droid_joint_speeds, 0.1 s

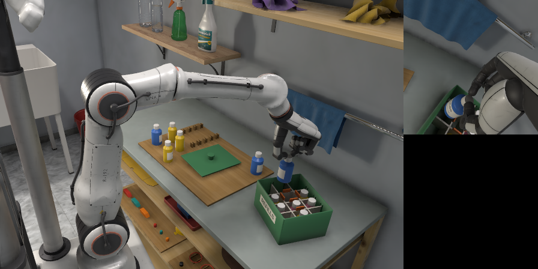R joints 4 2 99 -14 49 -11, 655 -23 204, 0 0 -100, 100 -9 0, 6, tips 24 47 155, 26 84 157, 9 64 89, -14 61 79, -31 60 72. Torso joints 343. Base. Camera -40 -658 787, 44 75 -50, 88 -48 4

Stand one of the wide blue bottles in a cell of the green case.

[0.00, 0.02, 0.18, 0.07, -0.25, 0.07, 1.00, 0.000, 0.000, 0.000, 0.000, 0.000, 0.000, 0.000, 0.000, 0.000, 0.000, 0.000, 0.000, 0.000, 0.000, 0.000, 0.001, 0.000, 0.000, 0.00]
